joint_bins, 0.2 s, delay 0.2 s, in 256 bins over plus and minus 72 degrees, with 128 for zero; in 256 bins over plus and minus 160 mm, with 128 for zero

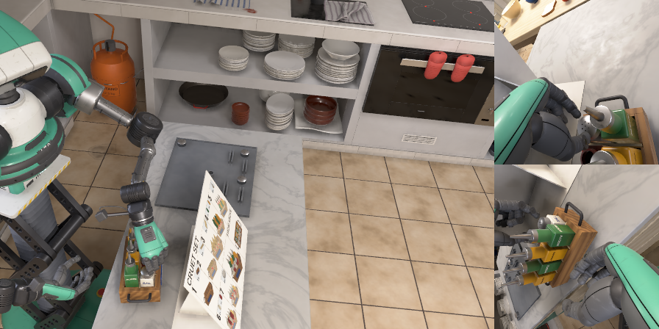R joints -51 67 24 126 121 -37 52, 322 -194 139, -2 100 -7, 68 -4 -74, 30, tips 15 24 125, 21 70 125, 4 69 125, -12 70 122, -28 72 109. L joints 65 12 -73 89 45 -67 32, 482 -120 127, -1 1 -100, -75 66 2, 13, tips 15 -27 124, 15 -66 125, 7 -44 74, -10 -40 66, -22 -39 60. Torso joints 349. Base. Camera 917 -818 1232, -19 73 -66, 94 32 9

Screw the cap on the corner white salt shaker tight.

129 128 127 128 128 128 128 80 128 128 128 128 128 128 128 128 128 128 128 128 128 128 128 128 131 128 127 137 139 109 0 129 119 126 129 137 126 128 128 126 128 128 126 128 128 126 128 128 128 128
